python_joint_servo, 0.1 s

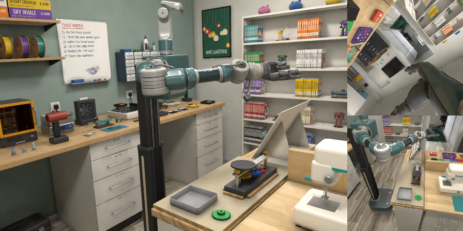R joints 86 47 -85 101 38 -8 -52, 691 -24 460, 98 19 8, -17 97 -18, 96, tips 15 -12 123, 23 106 124, 6 106 125, -10 40 67, -21 39 60. Torso joints 841. Base. Camera 990 -1192 550, -59 78 -20, 80 60 -5
arm.servo_j([1.494, 0.821, -1.475, 1.755, 0.655, -0.141, -0.899])
arm.gripper.move(0.096)
arm.move_thumb(0.015, -0.012, 0.123)
arm.move_index(0.023, 0.106, 0.124)
arm.move_middle(0.006, 0.106, 0.125)
arm.move_ring(-0.010, 0.040, 0.067)
arm.move_little(-0.021, 0.039, 0.060)
torso.move(0.841)
base.move(0.000, 0.000, 0.000)

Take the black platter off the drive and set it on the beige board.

arm.servo_j([1.464, 0.879, -1.500, 1.772, 0.941, -0.313, -0.807])
arm.move_middle(0.005, 0.106, 0.125)
arm.move_little(-0.021, 0.039, 0.059)
torso.move(0.839)
